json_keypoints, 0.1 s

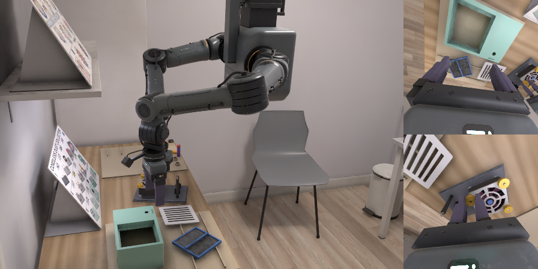R 393 48 918, 0 0 -100, 88 -48 0, 22. L 455 370 1038, 0 0 -100, 17 -98 0, 94. Base. Camera 582 1425 1653, -24 -90 -36, -97 24 2
{"right": {"points": [393.1, 48.7, 1038.3, 374.8, 58.2, 918.3, 411.7, 38.1, 918.4]}, "left": {"points": [454.6, 369.8, 1158.4, 464.9, 313.7, 1038.4, 445.2, 426.0, 1038.4]}, "base": [0.0, 0.0, 0.000]}

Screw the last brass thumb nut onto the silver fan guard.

{"right": {"points": [392.7, 48.3, 1034.3, 384.2, 52.8, 914.3, 401.7, 43.1, 914.4]}, "left": {"points": [454.7, 369.6, 1158.4, 465.0, 313.4, 1038.5, 445.3, 425.7, 1038.4]}, "base": [0.0, 0.1, 0.000]}
